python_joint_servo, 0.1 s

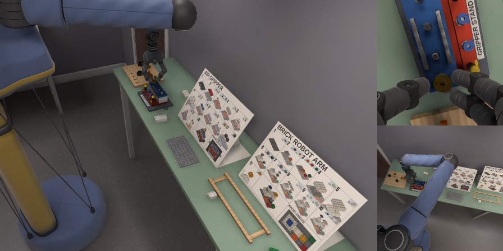R joints 86 37 -109 108 -71 -10 15, 683 -181 108, 0 -1 -100, -81 58 -1, 27, tips 0 -25 176, 15 24 178, -15 24 178. Torso joints 912. Base. Camera -207 -1364 1004, 54 54 -65, 73 -69 4
arm.servo_j([1.506, 0.654, -1.901, 1.880, -1.242, -0.169, 0.260])
arm.gripper.move(0.027)
arm.move_thumb(0.000, -0.025, 0.176)
arm.move_index(0.015, 0.024, 0.178)
arm.move_middle(-0.015, 0.024, 0.178)
torso.move(0.912)
base.move(0.000, 0.000, 0.000)

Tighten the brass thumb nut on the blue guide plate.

arm.servo_j([1.528, 0.647, -1.935, 1.884, -1.214, -0.161, -0.149])
